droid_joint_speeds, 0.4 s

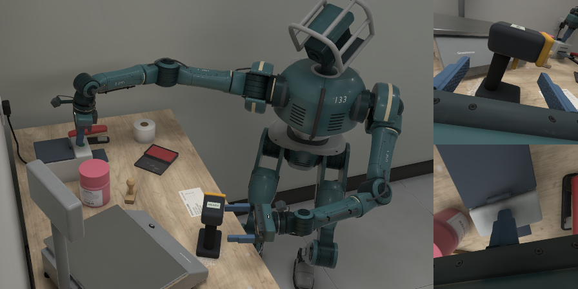R joints 120 79 -115 46 -94 90 -154, 368 -742 875, 6 -14 -99, -88 -48 1, 0. L joints 60 1 -63 58 127 -28 104, 584 -201 861, 25 -97 -4, -97 -25 1, 110. Torso joints 235. Camera 1659 -121 1890, -81 -11 -58, -20 98 9

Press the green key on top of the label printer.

[0.08, -0.01, 0.04, 0.00, -0.07, 0.09, 0.00, 0.99, 0.00, 0.21, -0.08, 0.25, 0.07, 0.06, 0.05, 0.00, -0.001]
